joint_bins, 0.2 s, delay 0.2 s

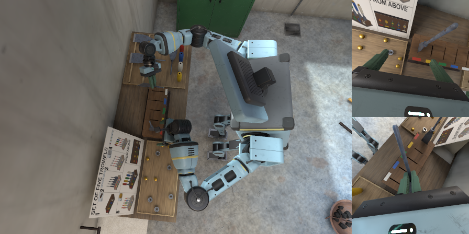R joints 107 28 -69 68 113 -87 81, 586 -95 199, -17 61 -78, 68 64 35, 7. L joints 114 45 -82 123 -116 90 77, 510 175 188, 50 0 -87, 0 -100 1, 110. Torso joints 421. Base. Camera 425 428 1282, 1 -31 -95, -99 -11 2

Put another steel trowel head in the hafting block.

125 126 129 131 142 143 148 0 128 128 128 128 128 128 128 255 128 128 128 128
